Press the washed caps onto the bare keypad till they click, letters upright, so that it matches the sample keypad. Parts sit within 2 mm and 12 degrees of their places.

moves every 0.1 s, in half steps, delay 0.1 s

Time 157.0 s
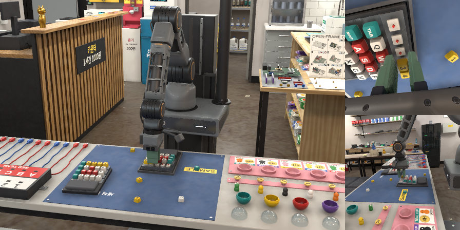C519 R484658577500600500481500402020e497536620

R496524482
R499536493
R500530500
hold
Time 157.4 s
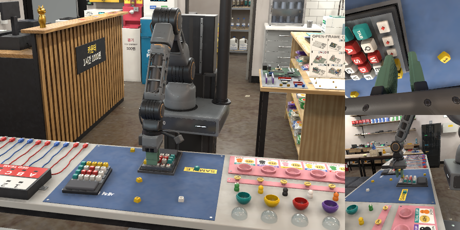C519 R484658574500600500481500402021e496538618

hold
hold
R499496501
R497470506497504500505
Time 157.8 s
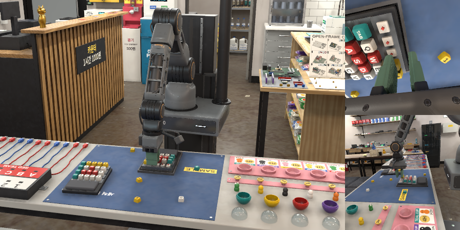C519 R484658573499600501480501402021e497538618

R487468530497526500500
R473484561497552500500
R459504583499576499500
R453506597499590499500
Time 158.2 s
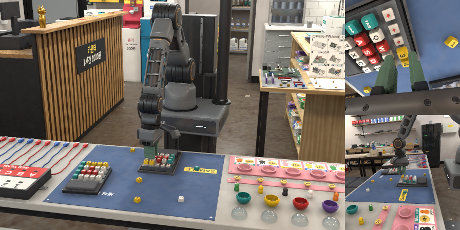C519 R481654580500600500463500407026e496534624

R452504605500596500500
R452502605501596501500
R452500605501596501500
R453502603500594500500
